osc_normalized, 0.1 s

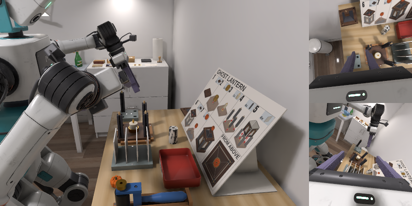R 338 -244 267, 18 90 -40, 91 0 41, 128. L 467 60 176, 40 -6 -91, -14 -99 1, 40. Camera 353 -787 469, 21 89 -40, 97 -23 0

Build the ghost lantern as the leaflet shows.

[0.000, 0.000, 0.000, 0.000, 0.000, 0.000, -1.00, -0.064, 0.120, -0.001, 0.000, 0.006, 0.006, 0.37]
